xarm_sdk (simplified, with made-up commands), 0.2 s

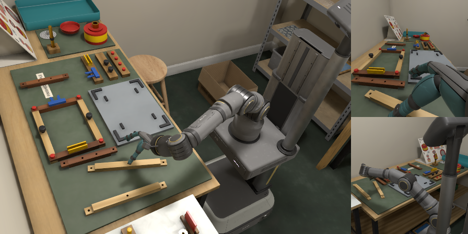R 645 20 111, 64 -22 -74, -32 -95 0, 81, tips 13 -10 103, 20 89 104, 5 90 105. Base. Camera 948 639 985, -43 -56 -71, -86 49 13
arm.set_servo_cartesian([645.5, 19.8, 111.4, 179.8, -42.3, -18.6])
arm.set_gripper_position(850)
arm.move_thumb(12.7, -10.4, 103.3)
arm.move_index(19.9, 88.9, 104.3)
arm.move_middle(5.3, 89.6, 105.3)
base.move(0.0, 0.0, 0.0)

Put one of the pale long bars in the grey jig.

arm.set_servo_cartesian([645.4, 19.5, 89.5, 179.8, -42.3, -18.6])
base.move(0.0, -0.1, 0.0)
